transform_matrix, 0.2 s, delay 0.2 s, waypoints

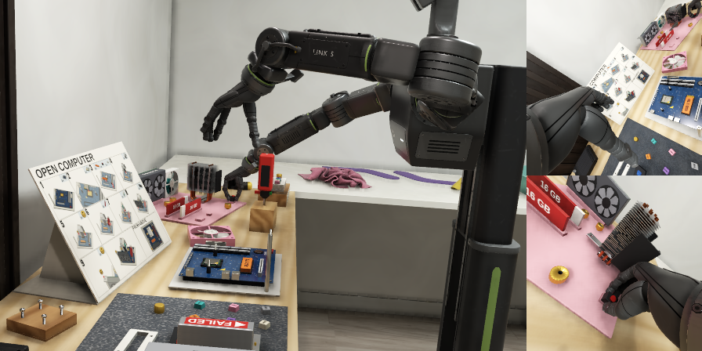R 562 -546 28, 0 0 -100, 96 -29 1, 12, tips 13 26 105, 20 50 106, 5 51 105, -8 34 56, -18 33 50. L 494 294 351, 0 0 -100, -87 50 0, 81, tips 13 10 103, 18 -89 104, 3 -90 105, -11 -90 102, -24 -88 86. Base. Camera 396 1415 513, 3 -98 -20, -100 -5 6
right matrix: 0.293 0.956 0.005 0.562 0.956 -0.293 -0.005 -0.546 -0.003 0.006 -1.000 0.028; gripper: 0.012; thumb: 0.013 0.026 0.105; index: 0.020 0.050 0.106; middle: 0.005 0.051 0.105; ring: -0.008 0.034 0.056; little: -0.018 0.033 0.050
left matrix: -0.501 -0.866 0.002 0.494 -0.866 0.501 -0.002 0.294 0.001 -0.003 -1.000 0.351; gripper: 0.081; thumb: 0.013 0.010 0.103; index: 0.018 -0.089 0.104; middle: 0.003 -0.090 0.105; ring: -0.011 -0.090 0.102; little: -0.024 -0.088 0.086
base: 0.000 0.000 0.000

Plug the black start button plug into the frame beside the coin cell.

right gripper: 0.000; thumb: 0.016 0.054 0.092; index: 0.018 0.037 0.100; middle: 0.004 0.035 0.097; ring: -0.008 0.034 0.054; little: -0.017 0.033 0.048
left matrix: -0.497 -0.868 0.006 0.494 -0.868 0.497 -0.003 0.294 -0.001 -0.007 -1.000 0.351
